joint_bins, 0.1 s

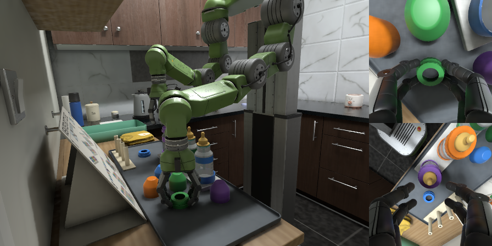R joints -19 -14 68 60 116 153 92, 469 -61 174, 0 1 -100, 73 68 1, 57, tips 19 -37 146, 18 36 147, -18 36 147, -18 -36 146. L joints 9 11 49 23 30 -99 -6, 570 276 19, 0 0 -100, -89 46 0, 38, tips 19 27 146, 18 -27 146, -18 -28 147, -18 27 147. Torso joints 835. Base. Camera 804 759 354, -46 -86 -22, -87 48 -5

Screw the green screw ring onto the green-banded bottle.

138 139 111 123 145 105 105 115 128 128 128 128 128 128 128 128 128 128 128 128 128 127 130 128 128 127 128 44 128 127 127 128 128 128 128 128 128 128 127 128 128 128 128 128
